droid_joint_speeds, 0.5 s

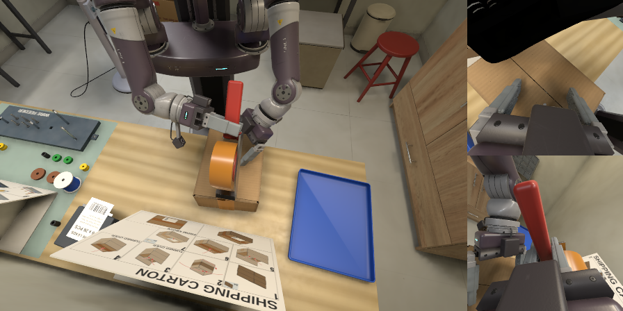R joints -14 30 16 103 -62 -67 -19, 516 112 271, 36 93 -11, 67 -17 72, 26. L joints 8 -2 73 66 -123 -47 64, 483 111 122, 27 -58 -77, -91 -41 0, 94. Torso joints 646. Base. Camera 813 103 680, -48 0 -88, 3 100 -1

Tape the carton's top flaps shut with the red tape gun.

[-0.01, -0.05, 0.04, 0.07, 0.02, -0.03, -0.08, 1.00, 0.10, -0.07, -0.08, 0.06, -0.13, -0.21, -0.05, 0.30, 0.000, 0.000, 0.000, 0.000]
